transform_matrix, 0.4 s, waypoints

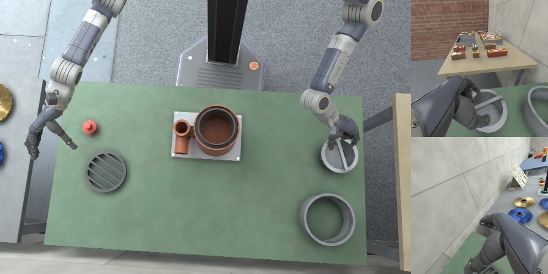R 625 -441 327, 76 31 -58, 37 -93 0, 96, tips 15 -12 123, 21 106 124, 4 106 125, -13 107 122, -28 104 102. L 458 460 157, 53 17 -83, 26 -96 -3, 35, tips 15 -12 124, 15 -81 125, 6 -43 74, -10 -40 66, -21 -39 60. Base. Camera 713 33 1308, -19 -4 -98, -14 99 -1
right matrix: 0.535 0.375 0.757 0.625 0.216 -0.927 0.306 -0.441 0.817 0.000 -0.577 0.327; gripper: 0.096; thumb: 0.015 -0.012 0.123; index: 0.021 0.106 0.124; middle: 0.004 0.106 0.125; ring: -0.013 0.107 0.122; little: -0.028 0.104 0.102
left matrix: 0.808 0.263 0.528 0.458 0.205 -0.964 0.166 0.460 0.553 -0.026 -0.833 0.157; gripper: 0.035; thumb: 0.015 -0.012 0.124; index: 0.015 -0.081 0.125; middle: 0.006 -0.043 0.074; ring: -0.010 -0.040 0.066; little: -0.021 -0.039 0.060
base: 0.000 0.000 0.000

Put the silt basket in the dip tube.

right matrix: 0.535 0.375 0.757 0.625 0.215 -0.927 0.307 -0.442 0.817 -0.001 -0.577 0.327
left matrix: 0.775 0.350 0.526 0.459 0.290 -0.937 0.196 0.478 0.561 0.001 -0.828 0.145; index: 0.016 -0.081 0.125
